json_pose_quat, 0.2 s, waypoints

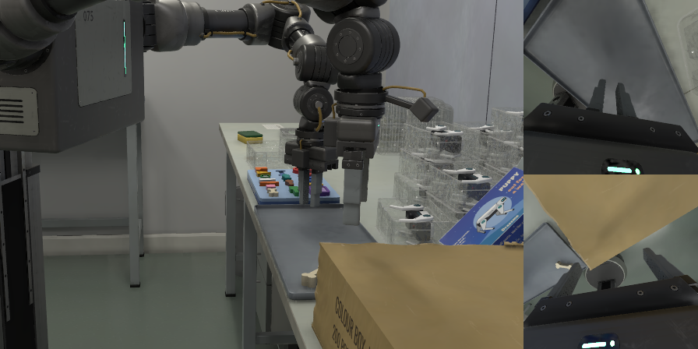R 582 -206 204, 0 0 -100, 0 -100 0, 110. L 441 324 64, 0 0 -100, 85 -52 0, 20. Camera 656 -1138 452, -21 95 -22, 98 22 2
{"right": {"position": [0.582, -0.206, 0.204], "rotation": [0.000, 1.000, 0.000, 0.000], "gripper": 0.110}, "left": {"position": [0.441, 0.324, 0.064], "rotation": [0.001, -0.872, -0.490, 0.002], "gripper": 0.020}}

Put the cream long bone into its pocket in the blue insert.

{"right": {"rotation": [0.000, 1.000, -0.001, 0.000]}, "left": {"position": [0.456, 0.255, 0.065], "rotation": [0.001, -0.864, -0.504, 0.002]}}
